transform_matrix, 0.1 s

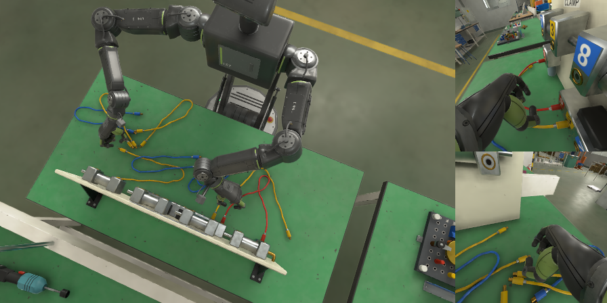R 540 -365 910, 29 33 -90, 74 -68 -1, 14, tips 17 27 106, 17 68 107, 6 43 74, -10 41 66, -21 39 59. L 594 175 954, 40 14 -91, 18 -98 -7, 15, tips 17 -26 106, 17 -68 108, 6 -44 73, -10 -40 63, -22 -40 57. Base. Camera 653 189 2110, -22 -9 -97, -39 92 0
right matrix: 0.614 0.735 0.286 0.540 0.660 -0.677 0.325 -0.365 0.433 -0.011 -0.901 0.910; gripper: 0.014; thumb: 0.017 0.027 0.106; index: 0.017 0.068 0.107; middle: 0.006 0.043 0.074; ring: -0.010 0.041 0.066; little: -0.021 0.039 0.059
left matrix: 0.899 0.183 0.398 0.594 0.136 -0.980 0.143 0.175 0.417 -0.074 -0.906 0.954; gripper: 0.015; thumb: 0.017 -0.026 0.106; index: 0.017 -0.068 0.108; middle: 0.006 -0.044 0.073; ring: -0.010 -0.040 0.063; little: -0.022 -0.040 0.057
base: 0.000 0.000 0.000

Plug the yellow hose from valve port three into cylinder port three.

right matrix: 0.614 0.735 0.287 0.540 0.660 -0.678 0.325 -0.365 0.434 -0.010 -0.901 0.911; index: 0.017 0.069 0.107
left matrix: 0.888 0.251 0.385 0.582 0.230 -0.968 0.100 0.227 0.397 0.000 -0.918 0.964; thumb: 0.016 -0.026 0.106; ring: -0.010 -0.040 0.065; little: -0.021 -0.040 0.058
